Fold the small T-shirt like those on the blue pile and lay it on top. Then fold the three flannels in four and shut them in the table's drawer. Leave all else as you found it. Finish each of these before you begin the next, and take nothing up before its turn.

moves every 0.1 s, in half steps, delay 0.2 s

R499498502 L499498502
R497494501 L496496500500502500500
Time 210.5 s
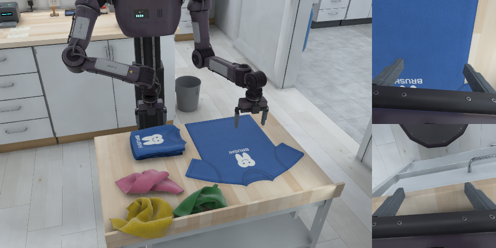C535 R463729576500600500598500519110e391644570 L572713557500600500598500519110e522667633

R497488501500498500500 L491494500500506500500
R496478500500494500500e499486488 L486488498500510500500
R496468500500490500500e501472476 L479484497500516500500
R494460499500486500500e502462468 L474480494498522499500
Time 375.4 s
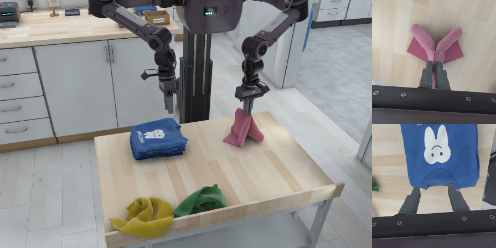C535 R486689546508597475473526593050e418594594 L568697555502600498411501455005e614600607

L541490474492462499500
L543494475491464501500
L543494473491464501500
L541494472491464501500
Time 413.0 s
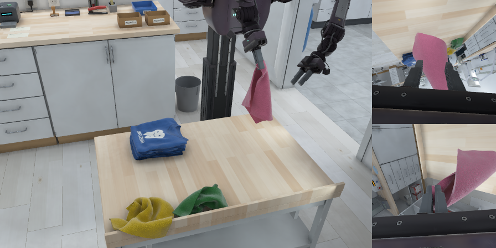C535 R574643550526578443478562576003e487567573 L621673580435556448537462415040e690599680

R492500500502502507500e515478507
R490500497503506511500e527474506
R489500497504508516500e539468508
R487498494503510518500e545462511
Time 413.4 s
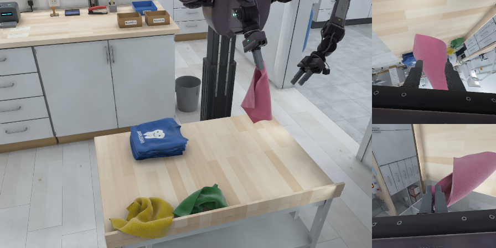C535 R573643549522580444477560577003e491562575 L621673580435556448537462415040e690599680

R483498493504510520500e550460515
R481500492506512523500e556460517
R480500492507512525500e563464519
R480500490506512527500e566468522
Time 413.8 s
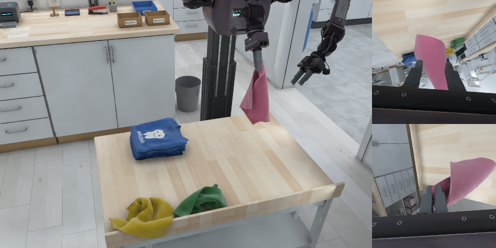C535 R571643548508583445475555580003e498556577 L621673580435556448537462415040e690599680

R480498490506514527500e570474523
R480498492508514528500e572478524
R478498491508514528500e574484526
R478498491506514529500e577490527
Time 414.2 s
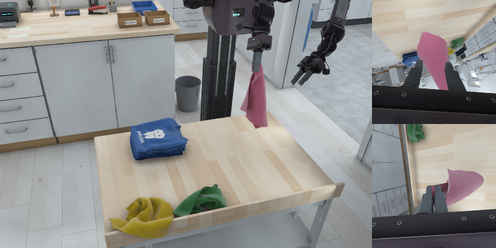C535 R567643545483585451473544586003e516547583 L621673580435556448537462415040e690599680

R480498492506514527500e577498527 L498498501
R480496492506514527500e577502529
R480496492507514525500e573508528
R481496492506512523500e567518520
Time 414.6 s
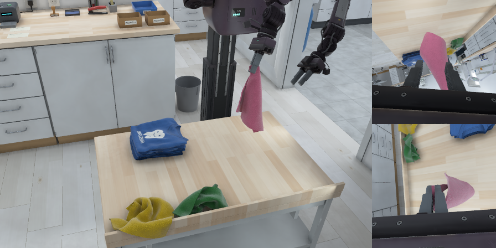C535 R563643543463583457474535590003e528545588 L621673580435556448537462415040e690599680

R483496493506510521500
R487498496505510518500
R490498499503506511500
hold
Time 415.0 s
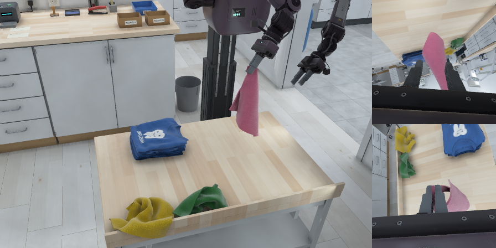C535 R560643541445576466477526594003e541548592 L621673580435556448537462415040e690599680

R495498503501502502500
R493498502501502504500e512516493
R496498501501502502500
hold
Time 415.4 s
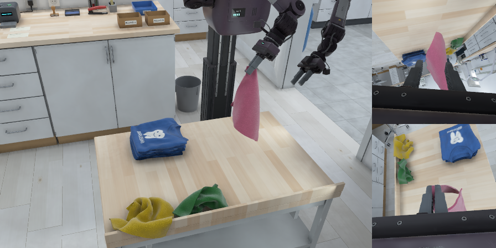C535 R559642540440573468479523595003e545550593 L621673580435556448537462415040e690599680

hold
hold
hold
hold
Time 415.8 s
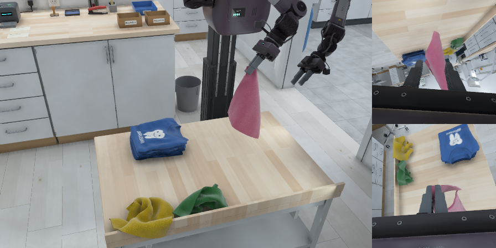C535 R559642540439573469479523595003e546552592 L621673580435556448537462415040e690599680

hold
hold
hold
hold
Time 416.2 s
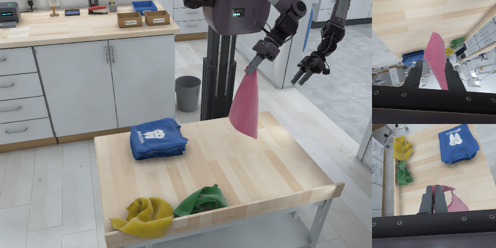C535 R559642540439573469479523595003e546552592 L621673580435556448537462415040e690599680

hold
hold
hold
hold
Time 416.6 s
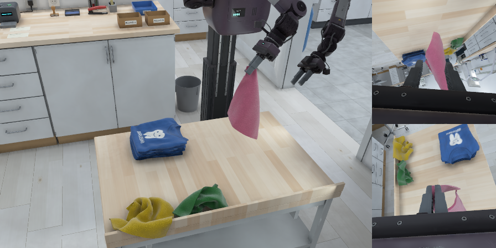C535 R559642540439573469479523595003e546552592 L621673580435556448537462415040e690599680

hold
hold
hold
hold
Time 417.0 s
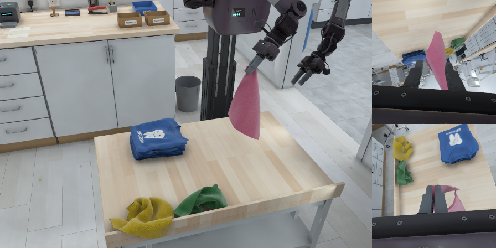C535 R559642540439573469479523595003e546552592 L621673580435556448537462415040e690599680

hold
hold
hold
hold
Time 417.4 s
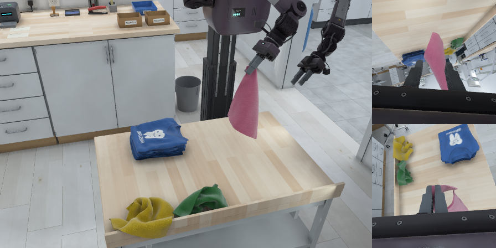C535 R559642540439573469479523595003e546552592 L621673580435556448537462415040e690599680

hold
hold
hold
hold
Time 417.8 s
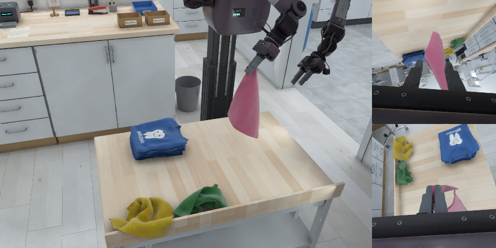C535 R559642540439573469479523595003e546552592 L621673580435556448537462415040e690599680

hold
hold
hold
hold
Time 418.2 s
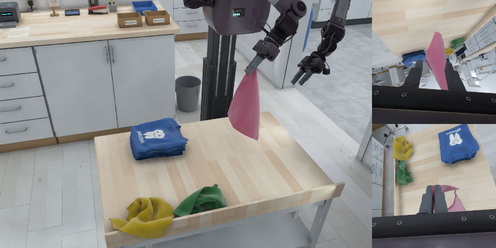C535 R559642540439573469479523595003e546552592 L621673580435556448537462415040e690599680

hold
hold
hold
hold
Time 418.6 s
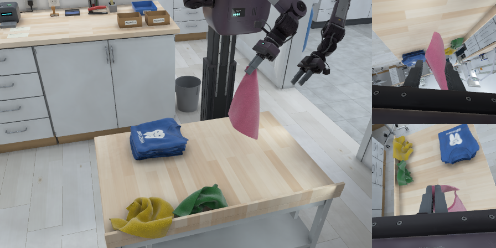C535 R559642540439573469479523595003e546552592 L621673580435556448537462415040e690599680

hold
hold
hold
hold
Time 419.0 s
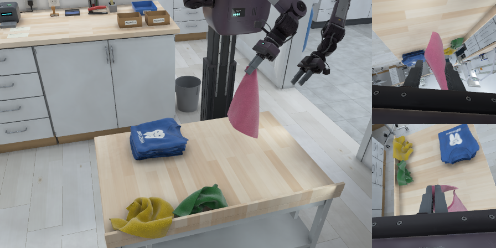C535 R559642540439573469479523595003e546552592 L621673580435556448537462415040e690599680

hold
hold
hold
hold
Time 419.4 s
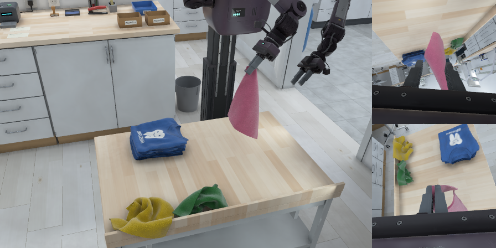C535 R559642540439573469479523595003e546552592 L621673580435556448537462415040e690599680

hold
hold
hold
hold
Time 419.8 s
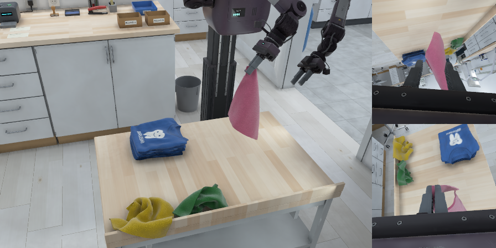C535 R559642540439573469479523595003e546552592 L621673580435556448537462415040e690599680

hold
hold
B497504500
B489514500
R498498506 B479526500
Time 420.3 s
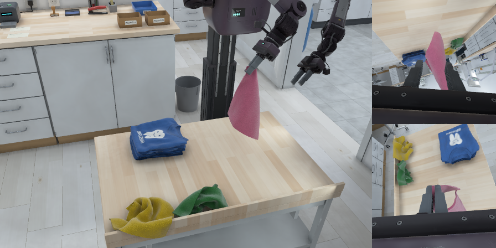C535 R559642540439573469479523595003e546552593 L621673580435556448537462415040e691599681

B471536500
B466542501
B464543501
B466540501
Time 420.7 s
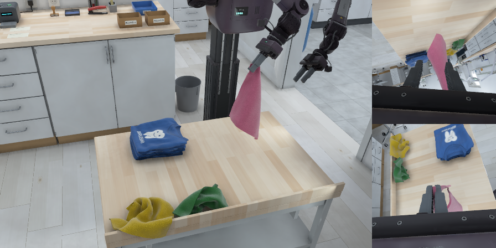C535 R567643553439573469479523595003e556551608 L629673593436556448536462415040e701599697

B473533500
B481524500
B491511500
hold
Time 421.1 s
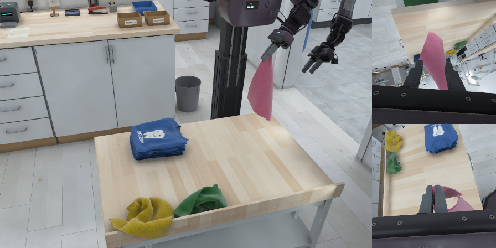C535 R580642571439572469479523595003e566552621 L642673611435555447537462415040e710599710

hold
hold
hold
hold
